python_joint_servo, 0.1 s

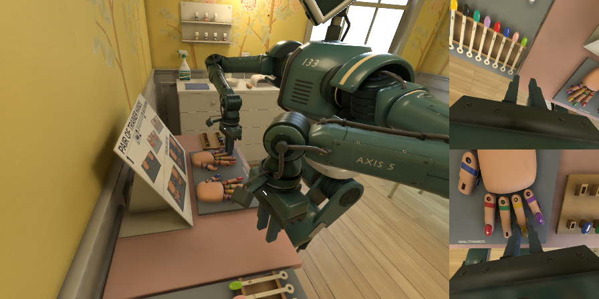R joints 84 39 -111 131 69 -75 83, 288 -125 37, 0 -1 -100, 22 -98 1, 17. L joints 70 87 -72 125 88 -89 51, 335 365 144, 0 -1 -100, 22 -97 1, 21. Torso joints 390. Base. Camera 495 621 488, -21 -84 -50, -97 22 4
right.servo_j([1.460, 0.688, -1.941, 2.293, 1.208, -1.313, 1.448])
right.gripper.move(0.017)
left.servo_j([1.215, 1.510, -1.253, 2.183, 1.537, -1.548, 0.894])
left.gripper.move(0.021)
torso.move(0.390)
base.move(0.000, 0.000, 0.000)

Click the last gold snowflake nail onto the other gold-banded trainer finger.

right.gripper.move(0.027)
